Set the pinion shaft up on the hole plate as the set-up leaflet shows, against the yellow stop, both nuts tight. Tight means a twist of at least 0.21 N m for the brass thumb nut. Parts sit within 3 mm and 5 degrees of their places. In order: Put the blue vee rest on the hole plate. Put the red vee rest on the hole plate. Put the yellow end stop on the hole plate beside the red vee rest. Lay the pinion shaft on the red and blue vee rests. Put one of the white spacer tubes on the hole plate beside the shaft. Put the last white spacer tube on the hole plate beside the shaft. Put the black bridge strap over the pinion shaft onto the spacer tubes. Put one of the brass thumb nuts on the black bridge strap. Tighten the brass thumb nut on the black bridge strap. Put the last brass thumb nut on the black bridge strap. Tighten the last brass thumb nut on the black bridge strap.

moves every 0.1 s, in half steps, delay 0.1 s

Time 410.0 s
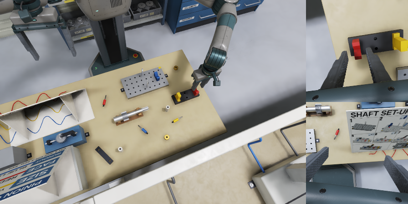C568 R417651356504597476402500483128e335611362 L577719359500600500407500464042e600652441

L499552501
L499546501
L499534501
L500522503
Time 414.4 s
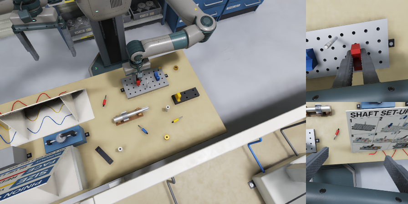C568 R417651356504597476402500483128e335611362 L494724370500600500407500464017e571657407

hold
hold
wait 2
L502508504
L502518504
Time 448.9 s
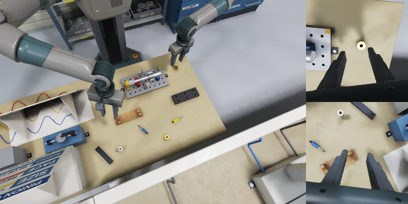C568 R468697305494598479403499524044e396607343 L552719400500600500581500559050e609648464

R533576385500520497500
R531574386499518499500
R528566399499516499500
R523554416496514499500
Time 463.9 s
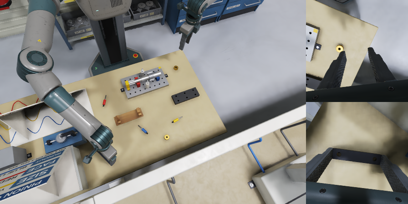C568 R455734270487598485425500567108e407636338 L559702417500600500561500579050e612640484

R499392504
R505378521500502500500
R517382542500504500500
R531410573500508500500e499426513
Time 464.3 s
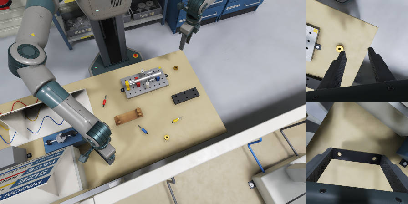C568 R456717272487598484426501567108e404625339 L559701417500600499561500579050e612640484

R546444599501512501500
R552472619501516501500
R556486627501518501500
R559492630500516500500
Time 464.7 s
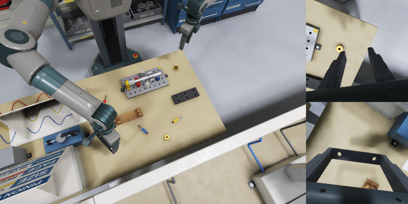C568 R464708287485598485431501572108e405615341 L559701417500600499561501579050e612640484

R557496631501516501500
R557496631501516501500
R559498632503516500500
R559496630501518499500e553472518
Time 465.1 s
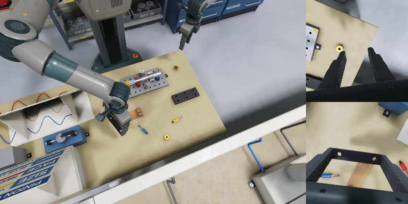C568 R473708308483598487437500578108e410610343 L559701417500600499561500579050e612640484

R559496630501516499500
R557496631500516500500
R559496630500516500500
R559496630500516500500
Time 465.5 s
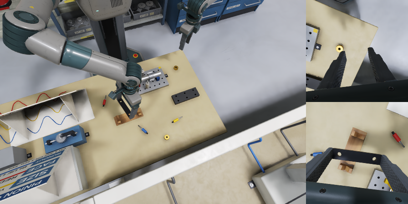C568 R483708329483598488445500583108e420605347 L559702417500600500561500579050e612640484

R559496630503516500500
R559496630503516500500e580486533
R557496628500516500500
R557496628500516500500
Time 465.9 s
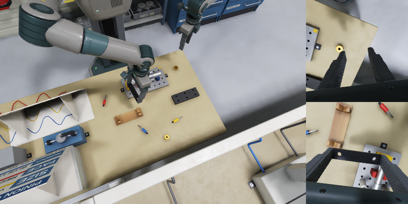C568 R493707350481598490453500588108e432602352 L559702417500600500561500579050e612640484

R556496627500516500500
R548496612501514499500
R538496590501512499500
R523496558
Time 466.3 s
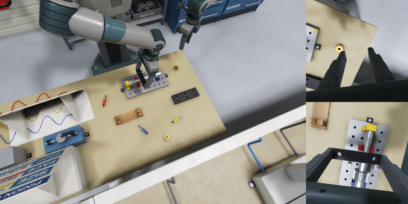C568 R503707370481598492461500592108e444600359 L560702417500600499561501579050e612640483

hold
hold
hold
hold
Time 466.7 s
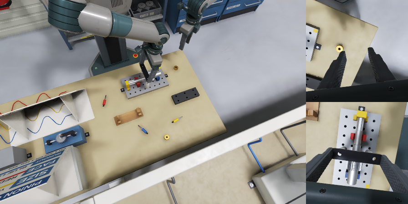C568 R505707375481598493463500593108e446600360 L559702417500600499561500579050e612640483

hold
R497508500
R499518499
R499524499
R499524499
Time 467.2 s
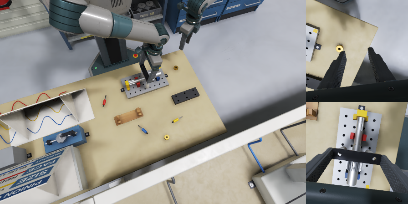C568 R505710375481598493463500593108e446602360 L559702417500600499561501579050e612640483

R497520500
R496518502e511510502
R496518502500500500500
hold
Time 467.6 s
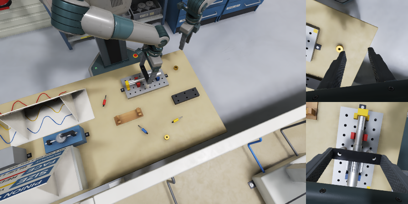C568 R505711374480598492463500593108e448602360 L559701418500600499561501579050e612640483

hold
hold
R496506502
R494496500
R494498500
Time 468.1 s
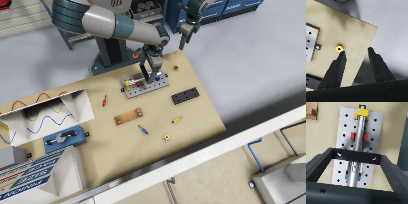C568 R505711374480598492463500593108e448602360 L559702417500600499561501579050e612640483

R493504499
R494512500
R494518500
hold
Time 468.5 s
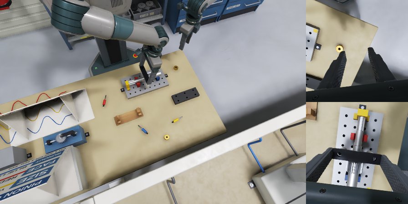C568 R505712374481598492463500593108e447602360 L559701417500600499561501579050e612640483

hold
R496498502
hold
hold
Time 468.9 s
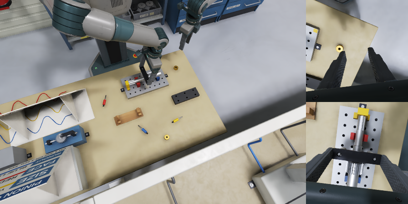C568 R505713374481598492463500593108e448603360 L559701417500600499561501579050e612640483

hold
R499506501
R499514501
R499522501
R497522500
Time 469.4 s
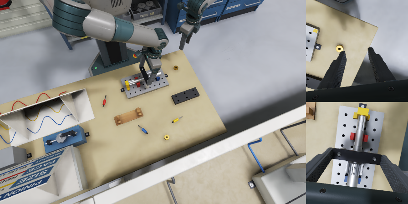C568 R505715374481598492463500593108e448604359 L559701417500600499561501579050e612640483

R497516500
hold
hold
hold
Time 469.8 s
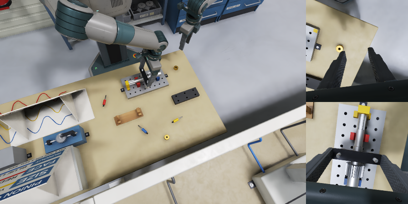C568 R505718374481598492463500593108e449606359 L559701417500600499561501579050e612640483

hold
hold
R497500503500500500514
hold
hold
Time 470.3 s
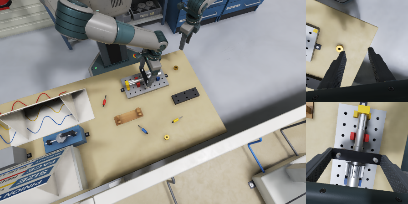C568 R505718374481598492463500593122e449606359 L559702417500600499561501579050e612640483

hold
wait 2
R499462499
R499430492 L496502496
R505418459501500496500 L487520478e497502470
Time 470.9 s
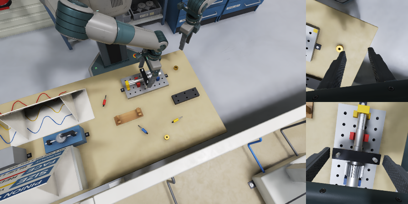C568 R505715374481598492463500593122e448603359 L559702417500600499561501579050e612640483

R511432424505500491500 L477542453
R518454393506500487500 L469564430501502499500
R521474374506500487500e455526466 L464578417
R522484367505500486500e464534468 L467582428
